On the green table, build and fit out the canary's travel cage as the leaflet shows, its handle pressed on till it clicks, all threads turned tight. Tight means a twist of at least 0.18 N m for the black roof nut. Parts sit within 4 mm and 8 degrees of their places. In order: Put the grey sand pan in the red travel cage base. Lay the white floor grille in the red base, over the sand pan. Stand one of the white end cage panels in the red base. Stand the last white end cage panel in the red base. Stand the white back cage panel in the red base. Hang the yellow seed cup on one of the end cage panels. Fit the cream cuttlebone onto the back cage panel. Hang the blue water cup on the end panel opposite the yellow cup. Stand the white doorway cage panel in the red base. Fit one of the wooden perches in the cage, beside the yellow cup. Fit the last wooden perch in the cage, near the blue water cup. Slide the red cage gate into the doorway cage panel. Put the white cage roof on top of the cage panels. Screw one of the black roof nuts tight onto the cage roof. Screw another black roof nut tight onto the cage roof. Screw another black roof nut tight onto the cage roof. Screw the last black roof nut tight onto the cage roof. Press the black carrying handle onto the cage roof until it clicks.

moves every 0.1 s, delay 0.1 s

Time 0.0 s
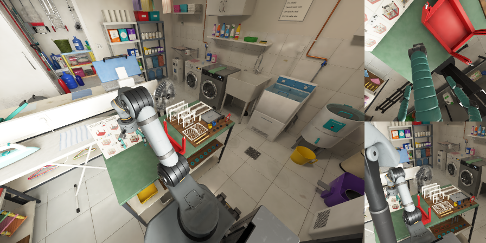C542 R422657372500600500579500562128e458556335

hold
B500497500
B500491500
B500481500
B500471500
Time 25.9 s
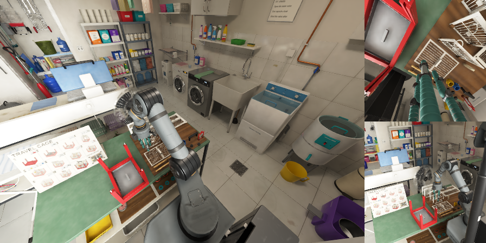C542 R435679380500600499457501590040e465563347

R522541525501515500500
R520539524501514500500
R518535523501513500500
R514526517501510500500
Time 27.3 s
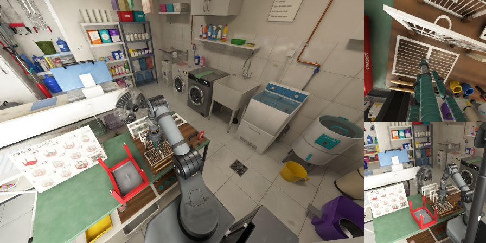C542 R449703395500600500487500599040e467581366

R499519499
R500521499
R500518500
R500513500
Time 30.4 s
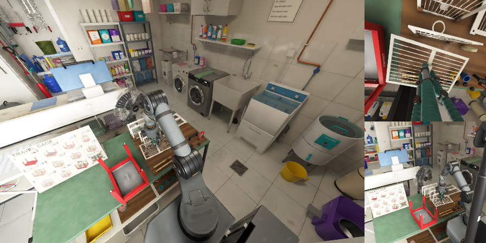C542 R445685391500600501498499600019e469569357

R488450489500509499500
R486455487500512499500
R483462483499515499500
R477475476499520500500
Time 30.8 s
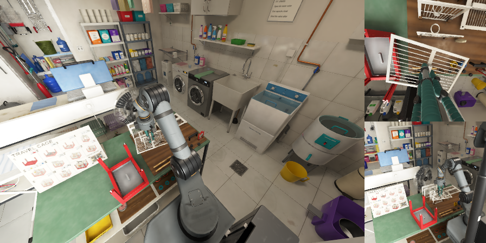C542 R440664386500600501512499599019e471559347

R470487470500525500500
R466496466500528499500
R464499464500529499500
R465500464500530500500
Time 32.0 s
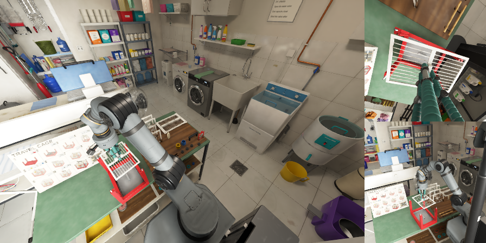C542 R401658346500600500597500526019e447556322

R497502497500503500500
R499501498
hold
hold
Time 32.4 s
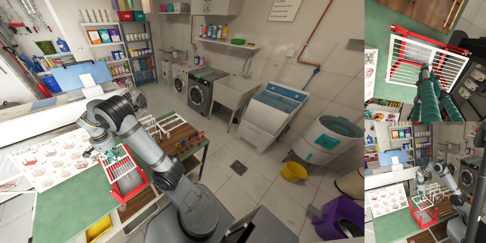C542 R398659344500600500598500520019e444557320

hold
hold
R501506500500501500500
R501515499
R501527499499501500500
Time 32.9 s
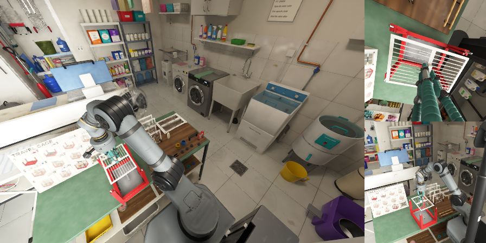C542 R399662344500600500598500519019e444557321

R500537500
R500542501500500501500
R500544500
R500544499
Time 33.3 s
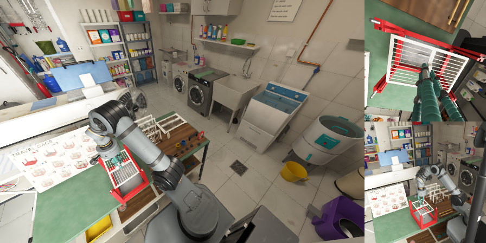C542 R399678343500600499598500519019e438563324

R501543499
R500541500
R500537500
R500527500
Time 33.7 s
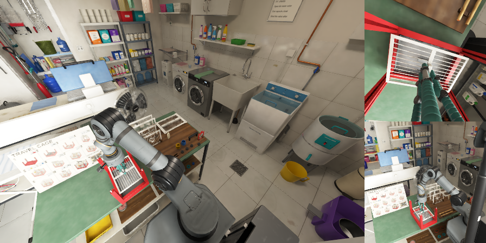C542 R399697343500600499598500519019e430574328

R500517500
R500510500
R500505500
hold
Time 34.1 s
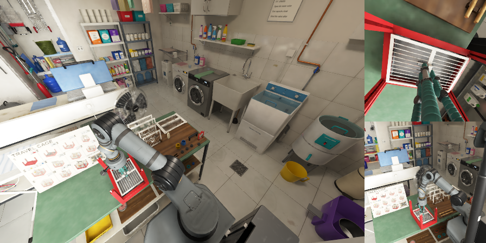C542 R399704343500600499598500519019e427580329

R500500500
hold
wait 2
R501504499
R501509499
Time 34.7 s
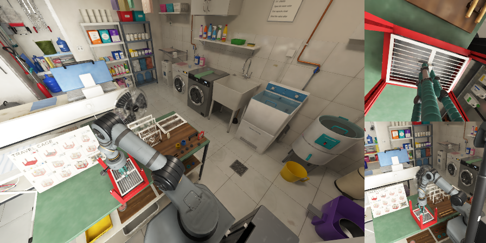C542 R399704343500600500598501519019e427580329

R501513500
R500513500
R500510500
R499506500
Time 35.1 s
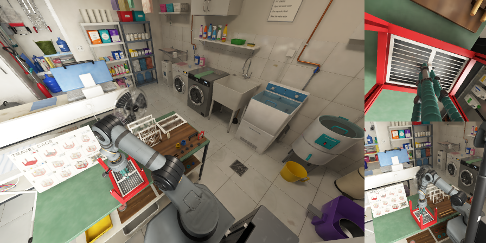C542 R399710343500600499598500519019e425584330

hold
hold
hold
R500501500500500500520
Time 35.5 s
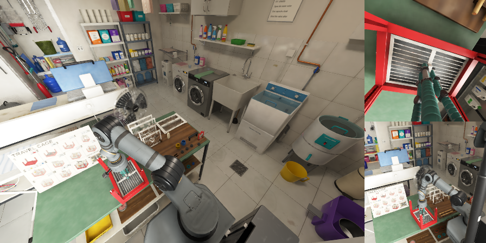C542 R399711343500600500598500519019e424585330

hold
hold
hold
hold
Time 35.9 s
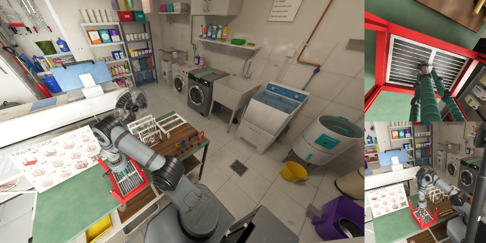C542 R399711343500600500598500519039e424585330

hold
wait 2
R500492500
R500483500
R500469500
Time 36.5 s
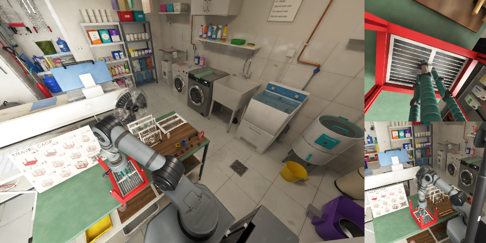C542 R399710343500600500598500519040e425584330

R500456500
R501449500
R501448500
R500448500
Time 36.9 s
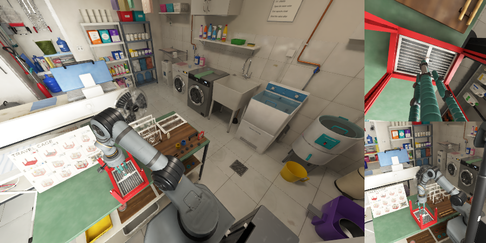C542 R399692343499600500598501519040e431572327

R499448500
R500448501
R501451503499502499500
R504461508499507499500
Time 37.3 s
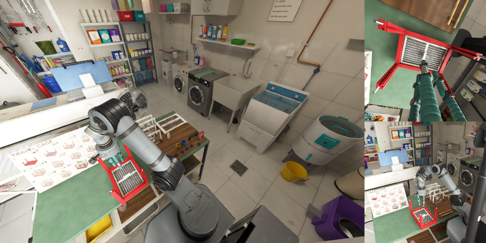C542 R399670343499600500598501519040e441560322

R507473515500513499500
R511487524500520499500
R514496531500526499500
R517500535500529499500
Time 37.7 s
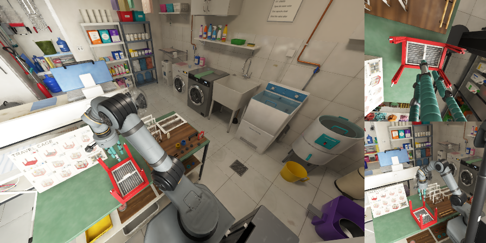C542 R402657350500600500600500500040e447556323

R518500536500530500500
R518500535500530500500
R517500535501530500500
R516501533501528500500
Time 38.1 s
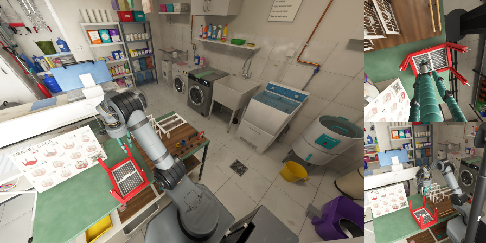C542 R409657365500600499590500457040e450558331

R514503529500525500500
R510506522500519500500
R507508514501512499500
R503506508501507500500
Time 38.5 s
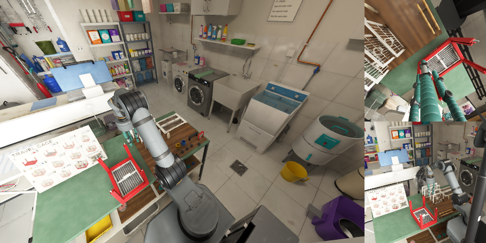C542 R416659377500600499568499427040e452561338

R501504503
R501502502501501500500
hold
hold
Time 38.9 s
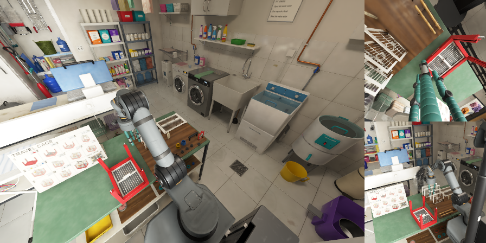C542 R417661379500600500563500422040e452562339

hold
hold
R500499499
R500495500e502496502
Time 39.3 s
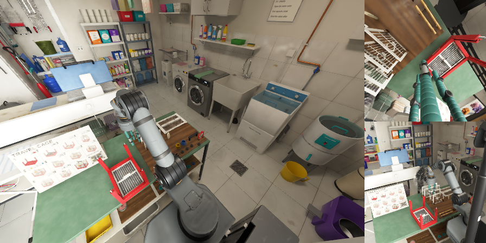C542 R417661379500600500563500422040e452562339

R500489500e502489503
R501481501e501482502
R500475500e501478500
R499474500e501478499
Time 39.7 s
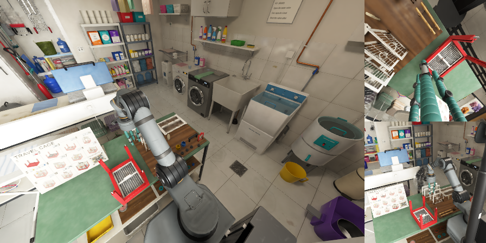C542 R417660379500600500563500422040e453563340

R500478500e500480500
R501481500e500481500
R501482500e499481501
R500480500e499480501
